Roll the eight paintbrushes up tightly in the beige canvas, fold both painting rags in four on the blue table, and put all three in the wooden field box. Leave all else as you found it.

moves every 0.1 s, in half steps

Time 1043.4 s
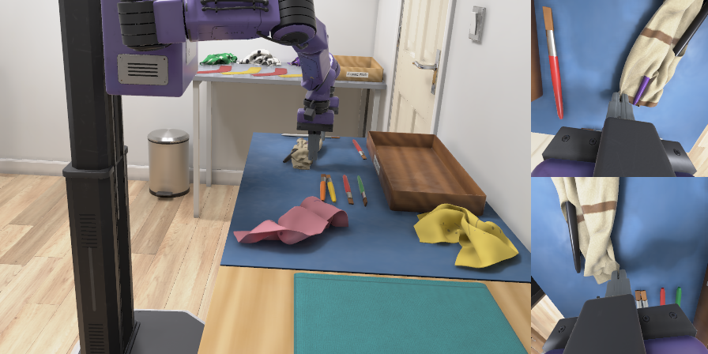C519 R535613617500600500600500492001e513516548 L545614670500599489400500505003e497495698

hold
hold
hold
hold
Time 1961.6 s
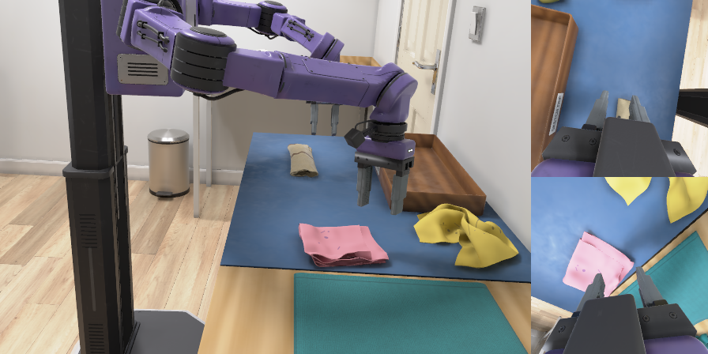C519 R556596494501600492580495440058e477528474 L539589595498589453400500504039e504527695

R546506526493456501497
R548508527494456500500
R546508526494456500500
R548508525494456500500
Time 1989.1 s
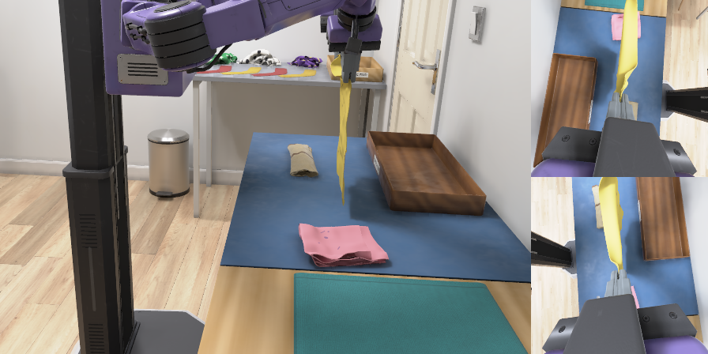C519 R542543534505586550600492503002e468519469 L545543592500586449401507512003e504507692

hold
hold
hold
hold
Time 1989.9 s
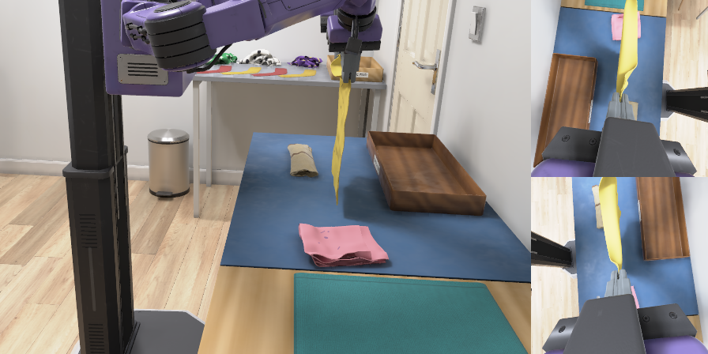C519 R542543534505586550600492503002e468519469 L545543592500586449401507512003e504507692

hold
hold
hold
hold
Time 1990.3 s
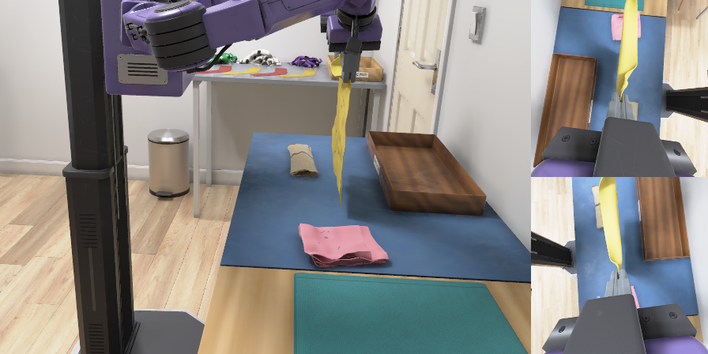C519 R542543534505586550600492503002e468519469 L545543592500586449401507512003e504507692

hold
hold
hold
hold
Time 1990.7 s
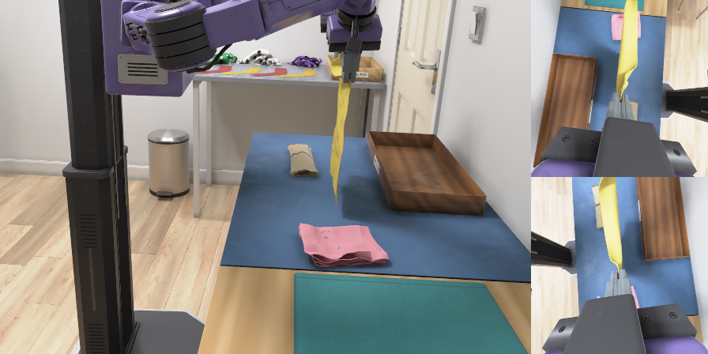C519 R542543534505586550600492503002e468519469 L545543592500586449401507512003e504507692

hold
hold
hold
hold
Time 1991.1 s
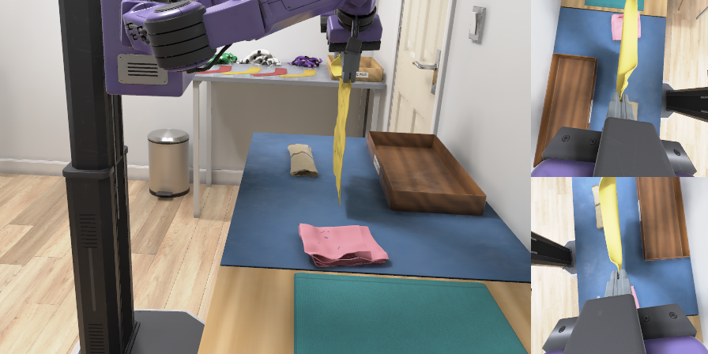C519 R542543534505586550600492503002e468519469 L545543592500586449401507512003e504507692

hold
hold
hold
hold
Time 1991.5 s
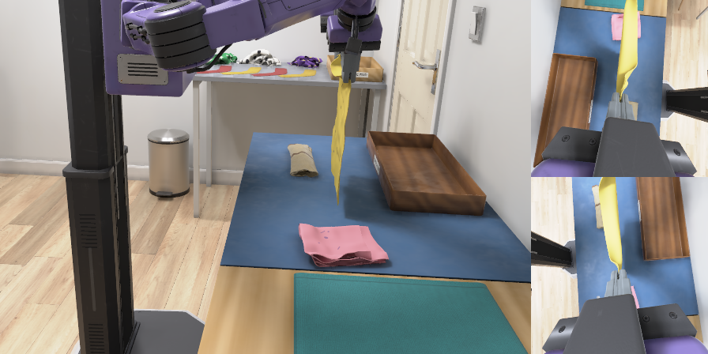C519 R542543534505586550600492503002e468519469 L545543592500586449401507512003e504507692

hold
hold
hold
hold
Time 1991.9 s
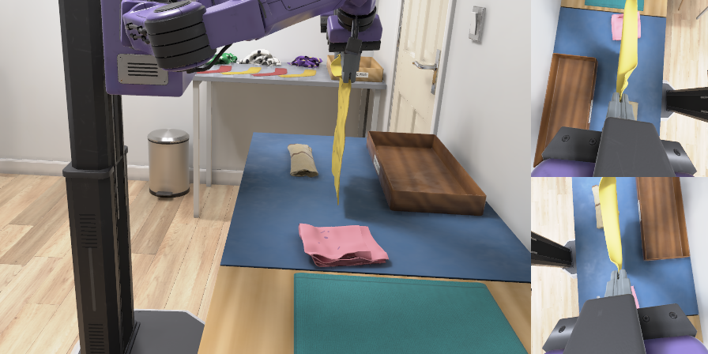C519 R542543534505586550600492503002e468519469 L545543592500586449401507512003e504507692

hold
hold
hold
hold
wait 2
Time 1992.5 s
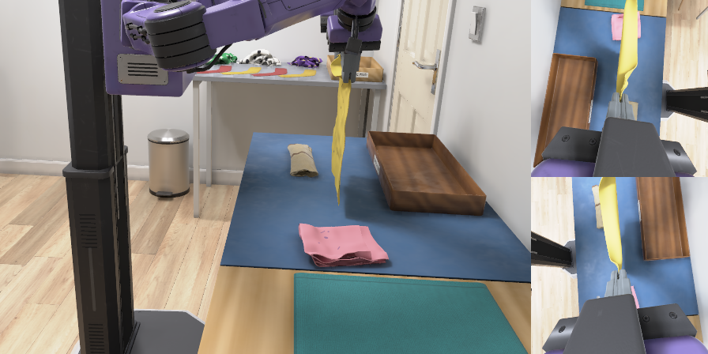C519 R542543534505586550600492503002e468519469 L545543592500586449401507512003e504507692

hold
hold
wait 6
R493500498 L496504498
R489502494498502501500 L491512492501498502500
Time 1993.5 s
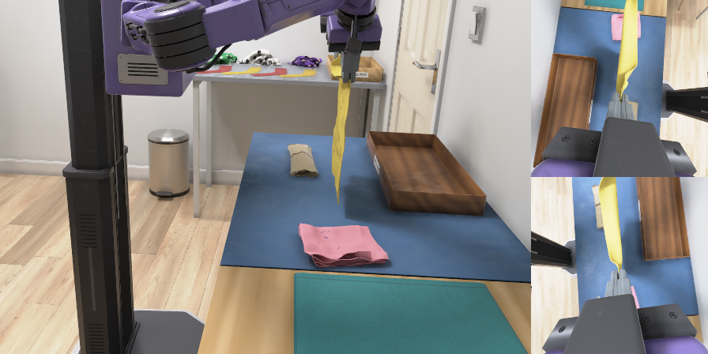C519 R542543534505586550600492503002e468519469 L545543592500586449401507512003e504507692

R481506490498502504500 L482522489503498503500
R477508486498500504500 L476530484503500503500e506512492
R473512484497500505500 L473536481504500505500e506514492
R471512482497500505500 L470538481e506514492
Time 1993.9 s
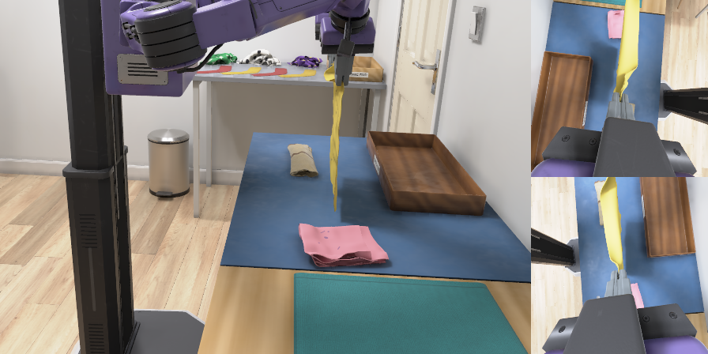C519 R538544532504587549600494503002e464518468 L542547589499587451401505511003e505508691

R470512484497500505500 L470538481504500505500e508514488
R470510484497500505500 L469536479502500506500e506510489
R470510484 L469536479e506510489
R471510482498500504500 L470536481503500503500e505506490
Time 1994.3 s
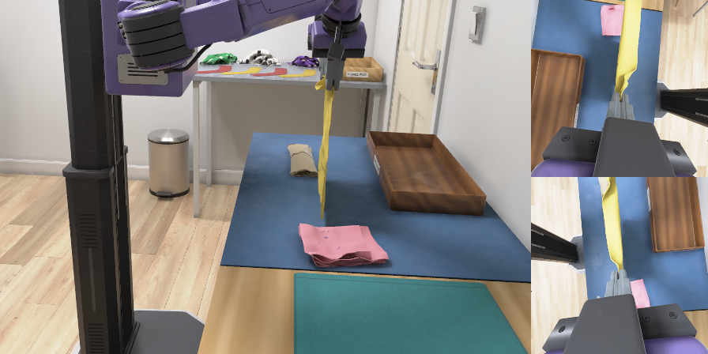C519 R533547529501588547600497502002e460518466 L536555585496588452401502512003e506510690

R477510486498500504500 L476530484503500503500e505506490
R482508489498500504500 L482522489503500503500e505506490
R489504494 L489512494
L496508498
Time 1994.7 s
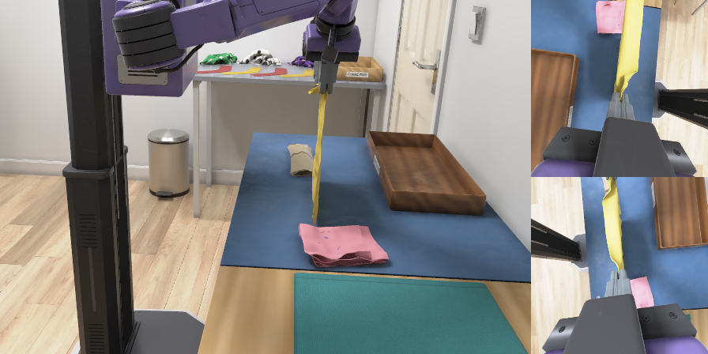C519 R530548527500588547600499503002e457518466 L533558583495588453401500512003e507511688

R500502500 L500504500
R506504500 L506506500
R516510500 L511510501
R523514499 L517514498
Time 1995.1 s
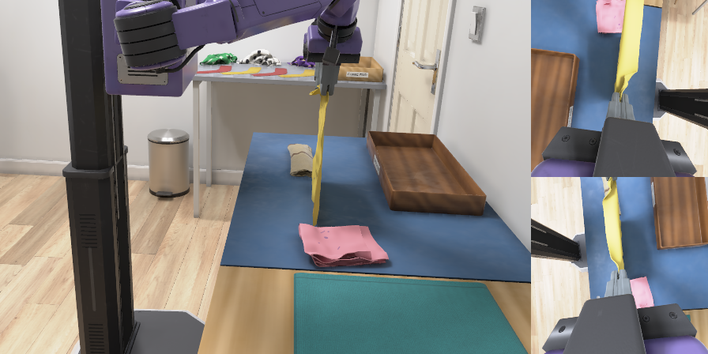C519 R531549527499588547600499503002e457518466 L534560583495588453401500512003e507511688

R533522498 L523520499
R538526498 L530524498
R543530497 L534528500
R546530497500500497500 L537530500499498498500
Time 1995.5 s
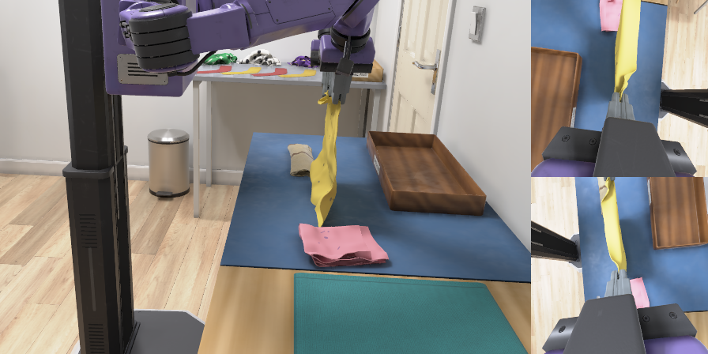C519 R538553527499588547600500503002e462519467 L539564583494588453401500512003e508513686

R547530496e532516512 L538530498500498497500
R546530497499500496500 L538530498499500496500
R546530497499502496500 L540530497499500496500
R546528497 L541528499499500496500
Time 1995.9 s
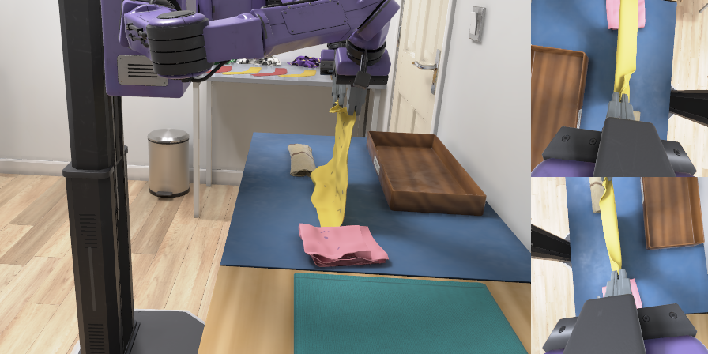C519 R546558526501588547600498503002e468522469 L546569583496588453401502512003e509517684

R546530497500502494500 L541528499500498494500
R544532499500500494500e518506508 L541530499e506524482
R543532497499500493500e525518513 L541532499500500494500
R543532497e525516513 L543532497500500494500
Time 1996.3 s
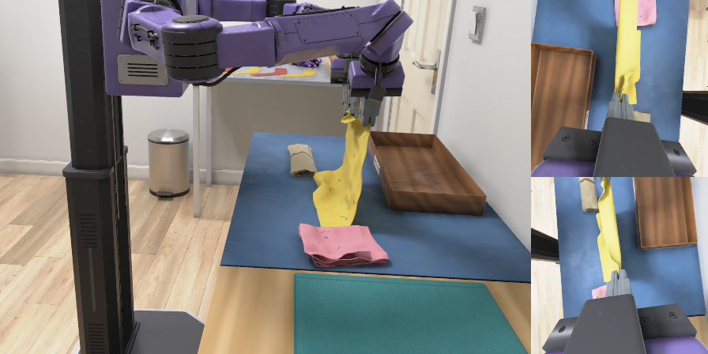C519 R553564526503588547600495503002e472523471 L553574583498588453401504512003e510520681

R543532497500500494500e526520515 L543532497499500493500
R543534497500500494500 L543534497
R541532499499500493500 L543534500499498493500
R540532497499502493500 L543534500499498493500
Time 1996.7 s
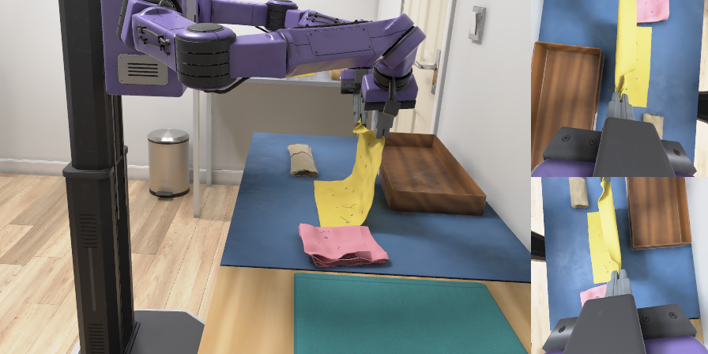C519 R560569526506588547600492503002e477526474 L560580582501588453401508512003e511524677

R538532498499502493500 L544534499499500493500
R538534498499502493500 L544534499499500493500
R537534497499500493500 L543534497
R537532497500500494500 L541534499499498493500
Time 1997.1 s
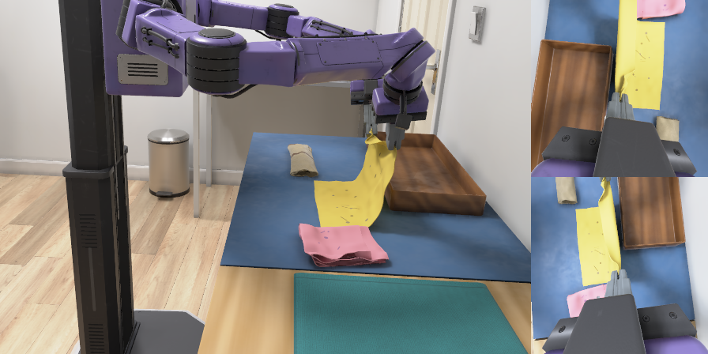C519 R567575526509588547599488503002e481529476 L567586582504588452401511512003e511527673

R531528497500500494500 L537530497
R526524499 L531524499
R517516498 L521518500499500496500
R511510501500500497500 L516510500
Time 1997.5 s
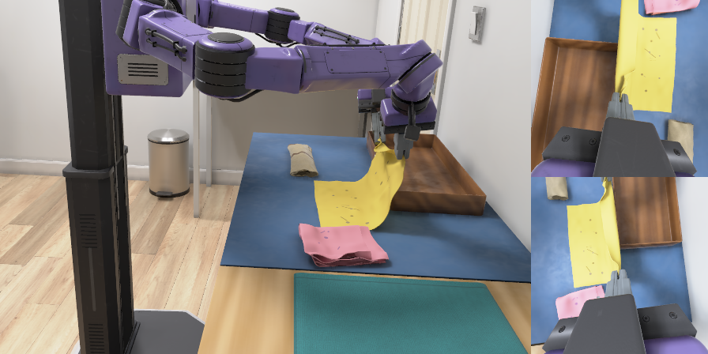C519 R571579525511587547599486503002e484530479 L572590582506587452402513511003e512530669

R506504500
L503502500
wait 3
R500500500
hold
hold
R497502500499500498500 L499502498
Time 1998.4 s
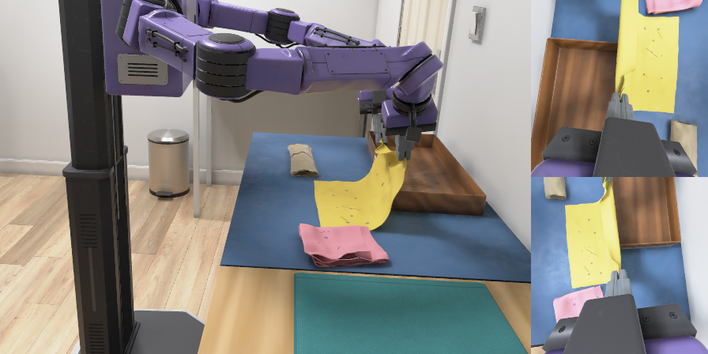C519 R572580525511587547599486503002e484531479 L573590582507587452402514511003e512530668

R493504498 L497504497502500499500e497508500
R486508496499500496500 L496506495502500496500
R481512493498500494500 L492510494500502494500
R474518491499498493500 L489514491501502492500
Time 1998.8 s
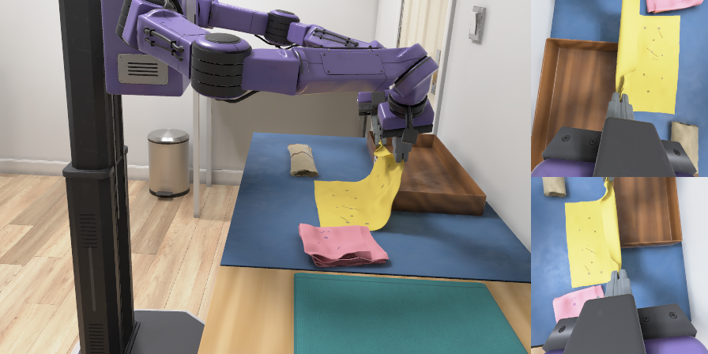C519 R570580525513588547599484503002e482530477 L573591581508588452402515512003e512531668

R468520491498498491500 L486516491501502492500
R464524492498496491500 L484518490502502490500
R462526493496496490500e456506477 L482518492502502490500
R461524494496498490500 L479518494502502487500
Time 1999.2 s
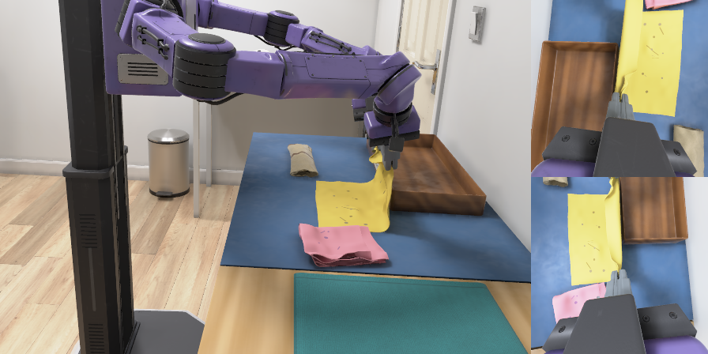C519 R564585523517587546598479505002e475531473 L570594579512587453403521513003e511532669

R458524497497498487500 L477516498502502487500
R456522498497498487500 L474514501502502487500
R456522501497498487500 L470514502502502487500
R456522501497498487500 L466512500502502485500
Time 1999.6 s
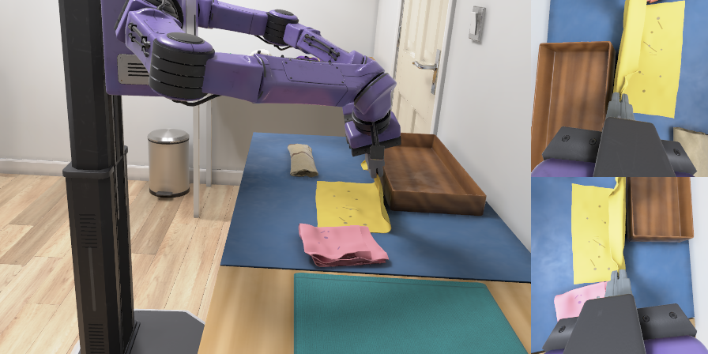C519 R557589523523587544596471506002e467530469 L566597579518587454405528515003e511531673

R454522503497498487500 L464512502502502485500
R456522501495500486500 L463512500502502485500
R456522501495500486500 L464512502502500487500e496498520
R456522501495500486500 L462514502502500487500e496502517
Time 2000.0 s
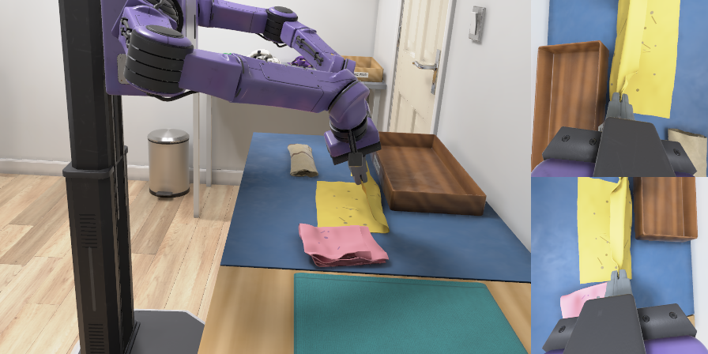C519 R550593523530586542593464508002e459527466 L560599579526586455408536516003e510530676

R457524503497498487500 L462514502504500486500e496502514
R459526501495500486500 L463516503502500485500e496502514
R459528501495500486500 L463516503502500485500e495510512
R457532500497500484500 L462518502502500485500e495512512
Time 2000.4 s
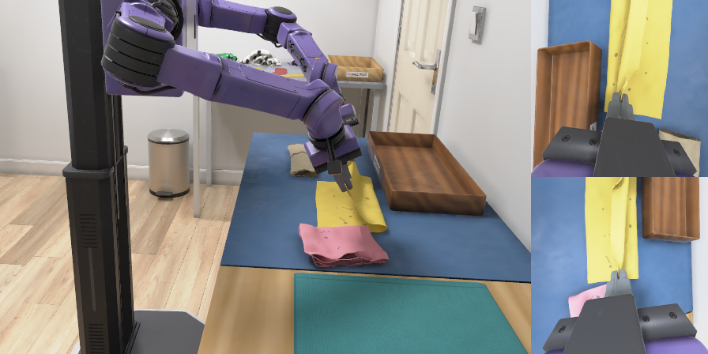C519 R543597523537584540590456509002e452524465 L554602579533584457411543517003e510531679

R456532501497500484500 L462520502501500483500
R459534501497500484500 L462520502501500483500
R466536500496500483500 L467522502501500483500
R476538500496500483500 L474524501504500483500
